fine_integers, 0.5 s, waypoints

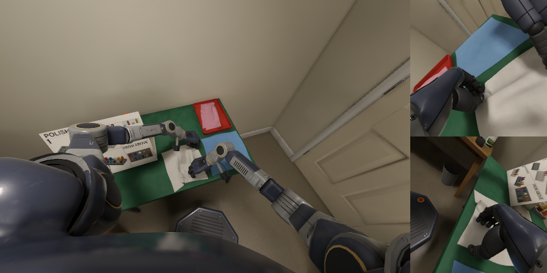R 337 91 24, -1 1 -100, -42 91 2, 57, tips 15 11 124, 21 83 126, 4 83 126, -13 83 122, -27 84 109. L 498 173 16, 0 -1 -100, -43 90 -1, 0, tips 17 -45 121, 21 -59 125, 4 -55 124, -12 -53 122, -27 -54 109. Base. Head 12 56. Camera 103 16 755, 55 12 -83, 21 -98 0
33660,9119,2375,6708,-30647,-252,5656,1451,1110,12419,2096,8256,12552,402,8276,12564,-1275,8319,12174,-2719,8382,10941,49813,17252,1578,-6887,30615,-98,0,1674,-4522,12121,2105,-5874,12513,384,-5518,12412,-1243,-5283,12157,-2717,-5427,10914,0,0,0,2103,9770

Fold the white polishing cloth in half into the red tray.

33833,8890,2367,6708,-30645,-245,7516,1546,160,12420,2098,9176,12555,401,9194,12565,-1277,9237,12175,-2732,9391,10750,49820,17242,1543,-6887,30616,-94,0,1734,-5587,11698,2031,-4716,12088,438,-5205,12276,-1244,-5275,12158,-2705,-5425,10915,14,2,0,2103,9770
